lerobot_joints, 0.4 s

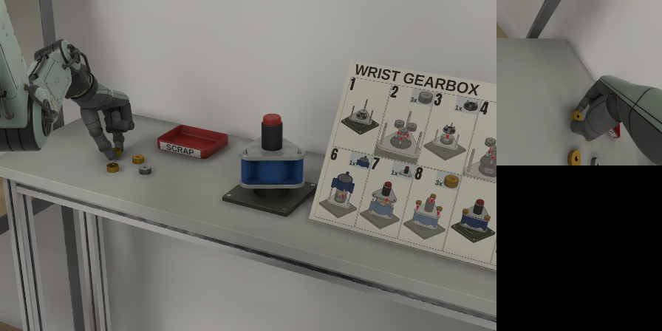R joints -43 26 68 -27 -63 22, 617 398 20, 11 -21 -97, 92 39 2, 9, tips 19 37 148, 21 77 150, 8 54 76, -14 51 67. Torso joints 693. Camera -399 -909 708, 68 61 -41, 67 -74 0
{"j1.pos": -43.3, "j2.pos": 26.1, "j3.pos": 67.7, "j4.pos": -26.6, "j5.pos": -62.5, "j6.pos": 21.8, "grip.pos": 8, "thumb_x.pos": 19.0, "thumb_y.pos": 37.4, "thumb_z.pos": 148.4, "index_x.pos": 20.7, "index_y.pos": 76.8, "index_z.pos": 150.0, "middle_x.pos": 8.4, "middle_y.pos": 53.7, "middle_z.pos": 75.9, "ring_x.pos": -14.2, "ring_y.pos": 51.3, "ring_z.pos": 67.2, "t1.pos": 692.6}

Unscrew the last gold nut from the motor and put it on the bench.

{"j1.pos": -43.3, "j2.pos": 26.1, "j3.pos": 67.7, "j4.pos": -26.6, "j5.pos": -62.4, "j6.pos": 21.8, "grip.pos": 10, "thumb_x.pos": 19.4, "thumb_y.pos": 35.2, "thumb_z.pos": 148.4, "index_x.pos": 20.5, "index_y.pos": 78.7, "index_z.pos": 149.3, "middle_x.pos": 8.4, "middle_y.pos": 53.1, "middle_z.pos": 76.8, "ring_x.pos": -14.3, "ring_y.pos": 51.3, "ring_z.pos": 67.2, "t1.pos": 692.5}
